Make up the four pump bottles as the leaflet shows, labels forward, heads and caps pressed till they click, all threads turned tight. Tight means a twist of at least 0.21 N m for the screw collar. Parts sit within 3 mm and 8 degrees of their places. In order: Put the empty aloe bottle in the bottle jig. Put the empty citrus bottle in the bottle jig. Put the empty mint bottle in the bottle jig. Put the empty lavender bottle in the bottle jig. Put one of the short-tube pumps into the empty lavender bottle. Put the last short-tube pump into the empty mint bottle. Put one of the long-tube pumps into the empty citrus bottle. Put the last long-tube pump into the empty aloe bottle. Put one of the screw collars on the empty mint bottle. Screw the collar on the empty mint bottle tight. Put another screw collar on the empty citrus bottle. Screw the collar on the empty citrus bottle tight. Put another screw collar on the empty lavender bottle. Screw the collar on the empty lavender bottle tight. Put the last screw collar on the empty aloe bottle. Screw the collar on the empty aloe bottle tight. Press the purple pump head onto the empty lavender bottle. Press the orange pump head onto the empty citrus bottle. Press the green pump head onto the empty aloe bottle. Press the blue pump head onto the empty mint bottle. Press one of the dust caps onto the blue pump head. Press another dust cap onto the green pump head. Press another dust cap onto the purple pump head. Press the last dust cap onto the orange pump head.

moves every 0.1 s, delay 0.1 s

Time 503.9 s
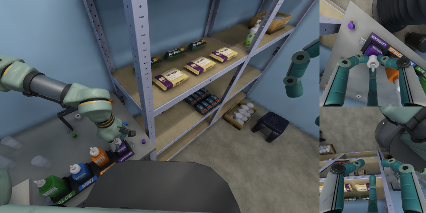C549 R557533280500600500400500494045t500469647i526515646m474515646e621496264 L455624307500600500512500401023t500520645i516491644m483490644e391536306

L500500498500582500500
L500500499500577500500t500489495i486508493m515508493
L500500499500556500500t500496499i495503498m505503498
Lt500501500i501500500m499500500
L499499499500511500500t500502500i502499500m498499500
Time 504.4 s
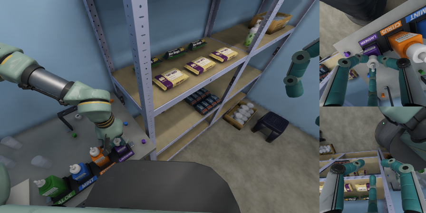C549 R557533280500600500400500494045t500469647i526515646m474515646e621496264 L455624307500600500421500438024t500520645i517491645m482490645e396527307

L499498499500497500500t500503500i503499500m498498500
L499498499500474500500t500503500i502499500m498498500
L500498499500451500500i502499500e488521499
L500499499500433500500i502499500
L500499499500424500500t500503501i503498501m498499501
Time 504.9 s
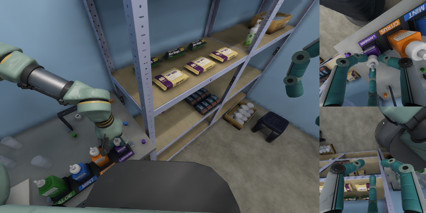C549 R557533280500600500400500494045t500469647i526515646m474515646e621496264 L455624307500600500428500431031t500524645i520489645m479488645e395528307

L499499499500420500500t500503501i504498501m497498501
L500499499500419500500t500503501i504498501
L500499499500419500500t500502501i503498501m498499501
L500499499501419500500m498499501
L500499499501419500500
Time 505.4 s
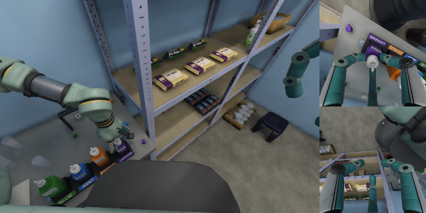C549 R557533280500600500400500494045t500469647i526515646m474515646e621497264 L455624307500600500523500403039t500528646i524486646m476486646e390539306

L500499499501419500500
L500499499500419500500
L500499499500419500500
L500499499500419500500
L500499499500419500500e496519498
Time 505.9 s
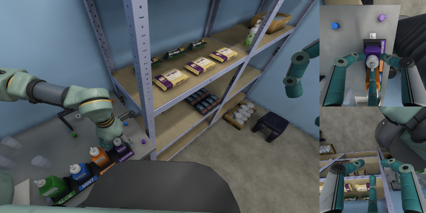C549 R557533280500600500400500494045t500469647i526515646m474515646e621497264 L455624307500600500597500474041t500529647i525486646m475485647e387548305

L500499499501420500500
L500499499501421500500
L500499499501421500500e498518498
L499499499500420500500
L499499499500419500500
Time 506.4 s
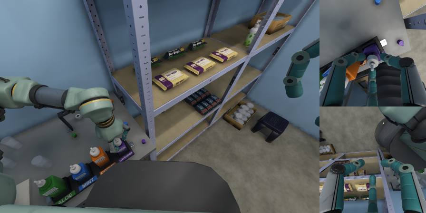C549 R557533280500600500400500494045t500469647i526515646m474515646e621497264 L455624307500600500569500572041t500529647i525486646m475485647e386556304

L499499499500419500500
L500499499500419500500
L500499499500419500500
L500499499500419500500
L500499499500419500500
